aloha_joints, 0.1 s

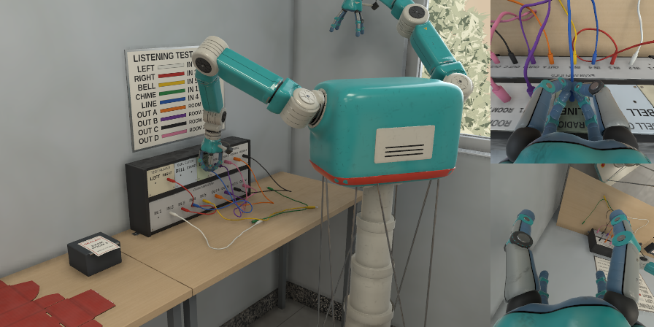R joints 136 28 -87 29 124 -114 -61, 478 -92 1448, 15 10 -98, -17 98 7, 126, tips 0 -73 123, 72 0 123, 0 72 123, -72 0 123. L joints -51 135 15 112 101 -32 22, 364 496 956, 16 9 -98, -97 19 -14, 4, tips 0 5 121, 8 0 121, 0 -12 123, -11 0 123. Torso joints 510. Base. Camera -1316 776 1485, 93 -23 -29, -24 -97 -1
[-0.898, 2.355, 0.256, 1.947, 1.756, -0.564, 0.383, 0.03, 0.000, 0.005, 0.121, 0.008, 0.000, 0.121, 0.000, -0.012, 0.123, -0.011, 0.000, 0.123, 2.372, 0.487, -1.524, 0.515, 2.163, -1.995, -1.069, 1.00, 0.000, -0.073, 0.123, 0.072, 0.000, 0.123, 0.000, 0.072, 0.123, -0.072, 0.000, 0.123, 0.510, 0.000, 0.000, 0.000]

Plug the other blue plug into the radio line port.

[-0.936, 2.361, 0.289, 1.892, 1.795, -0.562, 0.331, 0.00, 0.000, -0.017, 0.103, -0.024, 0.000, 0.091, 0.000, 0.025, 0.089, 0.026, 0.000, 0.089, 2.371, 0.464, -1.528, 0.473, 2.158, -2.004, -1.088, 1.00, 0.000, -0.073, 0.123, 0.072, 0.000, 0.123, 0.000, 0.072, 0.123, -0.072, 0.000, 0.123, 0.510, 0.000, 0.000, 0.000]
